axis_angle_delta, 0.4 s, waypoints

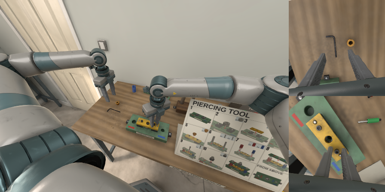R 420 154 937, 0 0 -100, 85 -53 0, 23. L 421 481 990, 0 0 -100, 98 21 0, 60. Base. Head 31 41. Camera 127 47 1419, 64 38 -66, 51 -86 0

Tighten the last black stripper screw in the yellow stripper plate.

right position: 0.0 -0.1 0.0; rotation: -0.22 0.58 0.78 0.1; gripper: 0.0
left position: 0.0 0.0 0.0
base: 0.0 0.0 0.0
